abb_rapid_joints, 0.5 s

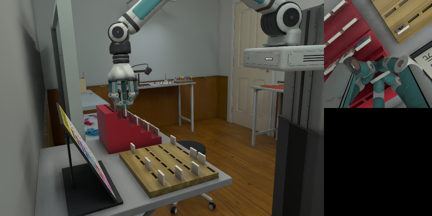R joints -6 51 80 8 50 -21, 684 99 151, -2 11 -99, 93 37 2, 11, tips 0 -12 145, 12 -6 145, 7 13 146, -8 13 146, -12 -6 145. Torso joints 879. Camera 596 968 324, -5 -98 -22, -100 6 -3
MoveAbsJ [-6.4,50.9,79.7,8.3,50.1,-20.6], vmax, fine, tool0;
g_MoveTo 11.4;
Set_thumb [0.0,-11.7,145.5];
Set_index [12.4,-6.3,145.3];
Set_middle [7.3,12.6,146.0];
Set_ring [-7.6,12.8,145.7];
Set_little [-12.0,-5.8,145.3];
Set_torso [879.4];

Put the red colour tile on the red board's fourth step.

MoveAbsJ [-5.9,52.2,79.0,9.0,49.7,-21.6], vmax, fine, tool0;
g_MoveTo 0.0;
Set_thumb [0.0,-11.6,145.5];
Set_index [11.2,-3.9,144.6];
Set_middle [6.3,9.0,144.4];
Set_ring [-7.3,9.3,144.4];
Set_little [-10.4,-3.4,144.1];
